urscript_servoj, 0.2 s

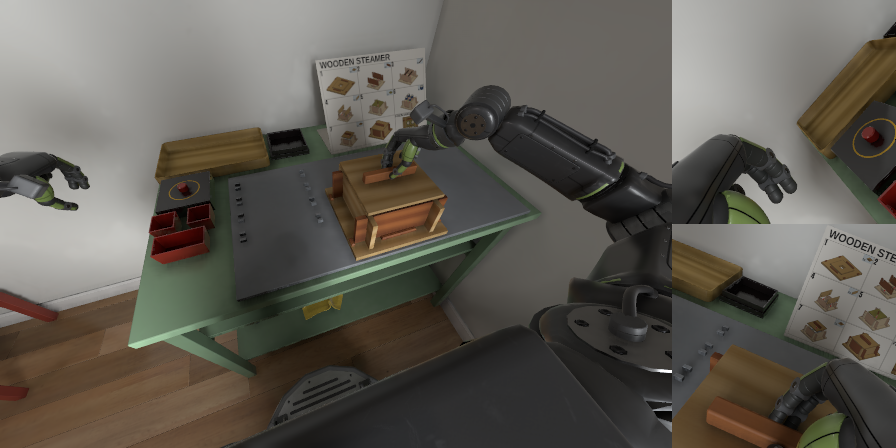R joints 55 74 -44 113 76 -63 44, 489 -303 160, 3 32 -95, 100 -3 2, 13, tips 14 34 124, 23 62 125, 6 62 125, -10 43 56, -22 42 51. L joints 48 53 -22 100 48 -71 10, 592 358 194, 32 9 -94, -93 19 -30, 32, tips 15 -23 125, 24 -71 125, 6 -70 125, -10 -40 66, -22 -39 60. Torso joints 376. Base. Head -19 51. Camera 95 -25 520, 60 -21 -77, -33 -94 0
servoj([0.9512, 1.2918, -0.7629, 1.9665, 1.3222, -1.1070, 0.7609]) # right
rq_move(220) # right
set_thumb([0.014, 0.034, 0.124]) # right
set_index([0.023, 0.062, 0.125]) # right
set_middle([0.006, 0.062, 0.125]) # right
set_ring([-0.010, 0.043, 0.056]) # right
set_little([-0.022, 0.042, 0.051]) # right
servoj([0.8310, 0.9204, -0.3823, 1.7452, 0.8434, -1.2394, 0.1702]) # left
rq_move(170) # left
set_thumb([0.015, -0.023, 0.125]) # left
set_index([0.024, -0.071, 0.125]) # left
set_middle([0.006, -0.070, 0.125]) # left
set_ring([-0.010, -0.040, 0.066]) # left
set_little([-0.022, -0.039, 0.060]) # left
set_torso([0.376])
set_base([0.000, 0.000, 0.0000])
set_head([-0.3345, 0.8823])

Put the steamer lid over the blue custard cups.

servoj([0.9385, 1.2900, -0.7698, 1.9667, 1.3086, -1.0978, 0.7691]) # right
rq_move(255) # right
set_thumb([0.015, 0.049, 0.119]) # right
set_index([0.022, 0.055, 0.123]) # right
set_middle([0.006, 0.055, 0.122]) # right
set_ring([-0.011, 0.042, 0.056]) # right
rq_move(169) # left
set_middle([0.006, -0.071, 0.125]) # left
set_ring([-0.010, -0.040, 0.065]) # left
set_little([-0.021, -0.039, 0.059]) # left
set_base([0.000, 0.000, 0.0002])
set_head([-0.3329, 0.8822])
